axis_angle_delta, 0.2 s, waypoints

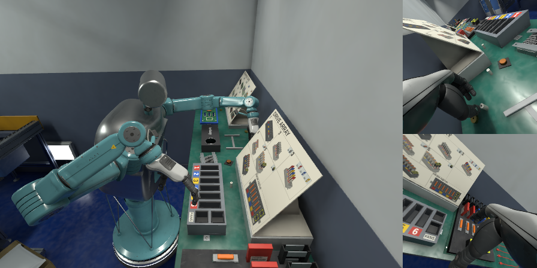R 339 -419 241, 0 0 -100, 94 -35 0, 96, tips 15 -12 123, 21 106 124, 4 106 125. L 665 111 72, 1 0 -100, -14 99 0, 22, tips 15 -28 124, 24 -65 125, 7 -65 126. Base. Camera 440 -841 701, -5 86 -52, 100 4 -3

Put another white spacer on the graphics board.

right thumb: 0.0 0.0 0.0; index: 0.0 0.0 0.0
left position: 0.0 0.1 -1.6; rotation: -0.88 0.47 -0.03 0.5; gripper: 2.1; thumb: 0.0 0.0 0.0; index: 0.0 0.0 0.0; middle: 0.0 0.0 0.0
base: 0.0 0.0 0.0
